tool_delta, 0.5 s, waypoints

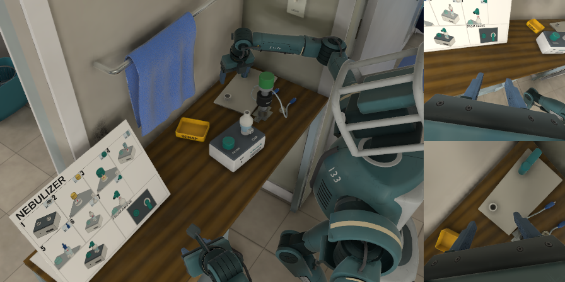R 86 1061 1303, -11 97 24, 91 0 41, 82. L -36 1023 569, -34 70 63, 88 -1 48, 48. Base. Camera 1196, 0 74 68, 100 -1 0

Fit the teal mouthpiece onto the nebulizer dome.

R589620556521521442500 L500500500 B500500500
